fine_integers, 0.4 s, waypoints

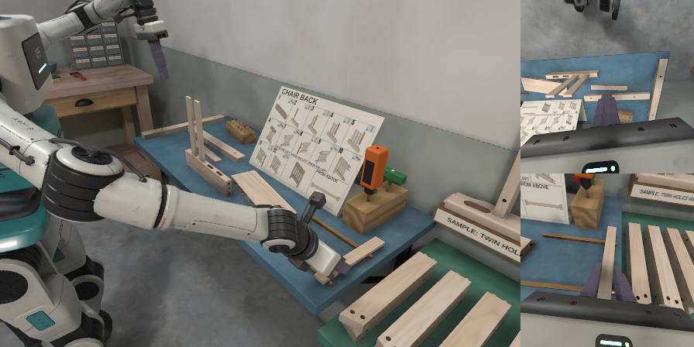R 689 -464 28, 68 18 -71, 24 -97 -1, 29. L 445 258 311, 16 -3 -99, -33 94 -9, 0. Base. Camera 316 -904 563, 33 81 -49, 93 -38 1
68870,-46422,2768,-27887,-3384,-11551,2860,44460,25850,31127,-5130,29434,-910,0,0,0,0

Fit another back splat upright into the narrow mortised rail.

68781,-46398,4266,-27887,-3387,-11555,0,44459,25828,31139,-5130,29434,-911,66,-2,2,0
